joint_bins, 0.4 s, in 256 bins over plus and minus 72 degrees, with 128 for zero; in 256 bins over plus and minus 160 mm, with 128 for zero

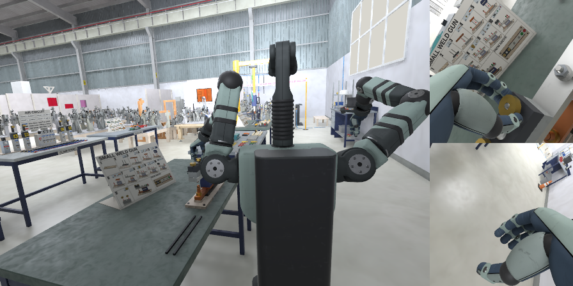R joints 160 53 42 88 74 -13 -51, 507 -409 314, 1 -1 -100, 98 -20 1, 40, tips 12 13 104, 18 66 105, 4 66 105, -10 67 102. L joints 168 -11 -14 123 19 -25 46, 429 355 228, 0 0 -100, -40 -92 0, 22, tips 14 -21 104, 20 -56 105, 5 -56 105, -8 -34 50. Torso joints 719. Base. Camera -652 105 518, 97 15 -19, 14 -99 -6

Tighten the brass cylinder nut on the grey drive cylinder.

128 128 128 128 128 128 128 129 128 128 128 128 128 128 128 128 128 128 128 128 131 133 92 136 66 152 53 23 128 128 128 128 128 128 128 128 128 128 128 127 128 128 128 128
